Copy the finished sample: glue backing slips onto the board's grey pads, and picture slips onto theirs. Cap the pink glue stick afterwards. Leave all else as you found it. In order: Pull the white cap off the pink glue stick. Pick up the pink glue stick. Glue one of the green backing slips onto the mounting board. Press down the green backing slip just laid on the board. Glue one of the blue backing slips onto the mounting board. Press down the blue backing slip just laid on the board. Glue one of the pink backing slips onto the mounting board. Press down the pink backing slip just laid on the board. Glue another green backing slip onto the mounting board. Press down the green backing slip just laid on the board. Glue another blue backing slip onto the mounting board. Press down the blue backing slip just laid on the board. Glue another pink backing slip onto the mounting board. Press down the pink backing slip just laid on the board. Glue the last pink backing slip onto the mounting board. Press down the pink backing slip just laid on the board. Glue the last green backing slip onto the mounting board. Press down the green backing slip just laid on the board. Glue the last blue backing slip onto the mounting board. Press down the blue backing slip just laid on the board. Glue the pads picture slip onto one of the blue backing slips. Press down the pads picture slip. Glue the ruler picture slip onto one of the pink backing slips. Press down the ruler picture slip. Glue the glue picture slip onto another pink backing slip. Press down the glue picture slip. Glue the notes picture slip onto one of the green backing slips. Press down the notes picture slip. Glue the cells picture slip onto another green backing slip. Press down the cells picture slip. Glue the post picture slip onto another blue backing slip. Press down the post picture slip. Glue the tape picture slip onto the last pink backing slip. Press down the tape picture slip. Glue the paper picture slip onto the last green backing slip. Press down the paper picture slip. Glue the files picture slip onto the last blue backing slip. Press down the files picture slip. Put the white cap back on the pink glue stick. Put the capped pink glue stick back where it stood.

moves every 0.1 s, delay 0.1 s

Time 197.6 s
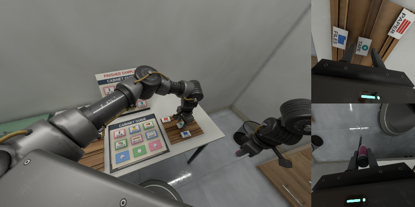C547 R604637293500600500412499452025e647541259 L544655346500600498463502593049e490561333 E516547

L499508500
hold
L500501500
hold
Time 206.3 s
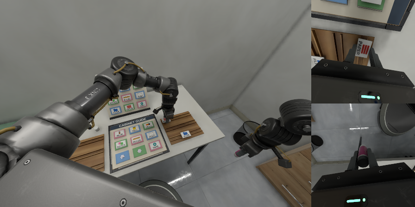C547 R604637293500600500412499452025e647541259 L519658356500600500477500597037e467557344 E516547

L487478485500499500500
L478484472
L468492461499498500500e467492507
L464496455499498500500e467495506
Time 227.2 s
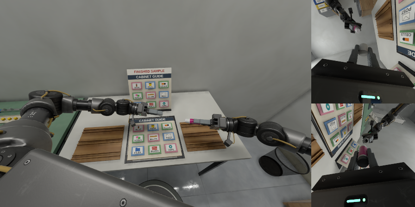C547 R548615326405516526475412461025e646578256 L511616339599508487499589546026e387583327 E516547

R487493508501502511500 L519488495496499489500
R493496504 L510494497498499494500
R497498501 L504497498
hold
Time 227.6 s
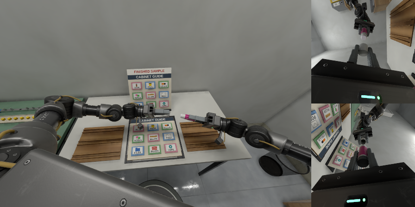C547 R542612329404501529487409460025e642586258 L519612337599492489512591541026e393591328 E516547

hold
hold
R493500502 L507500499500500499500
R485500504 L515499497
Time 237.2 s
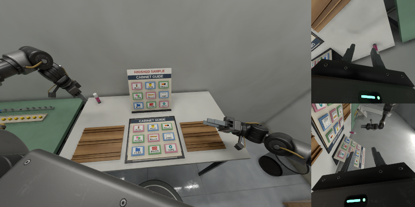C547 R562612323404500529488409460050e650581245 L384621373513598516424500565048e359546304 E516547

hold
hold
hold
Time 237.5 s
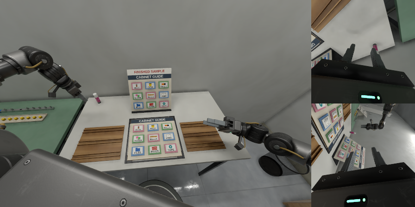C547 R562612323404500529488409460050e649581245 L384621373513598516424500565048e359546304 E516547

hold
hold
hold
hold
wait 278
done
